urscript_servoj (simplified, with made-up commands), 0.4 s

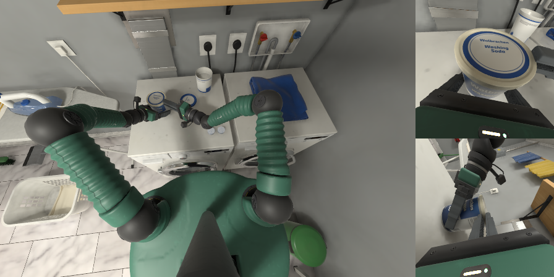R joints 11 68 40 104 132 52 -105, 599 173 125, 57 82 -2, 1 2 100, 8. L joints 33 49 17 105 95 29 34, 632 225 30, 64 -44 -63, -56 -83 1, 94. Torso joints 623. Base. Camera 94 -4 737, 40 -4 -91, -10 -99 0
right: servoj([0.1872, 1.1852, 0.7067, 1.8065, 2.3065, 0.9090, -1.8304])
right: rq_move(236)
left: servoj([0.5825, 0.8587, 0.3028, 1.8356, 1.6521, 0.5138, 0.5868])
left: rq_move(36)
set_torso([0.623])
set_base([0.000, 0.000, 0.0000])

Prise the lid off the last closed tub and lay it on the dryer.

right: servoj([0.1834, 1.0356, 0.7270, 1.8507, 2.4023, 0.7515, -1.7945])
right: rq_move(255)
left: servoj([0.5819, 0.8561, 0.3064, 1.8453, 1.6823, 0.5063, 0.5473])
left: rq_move(59)
set_base([0.000, 0.000, -0.0001])
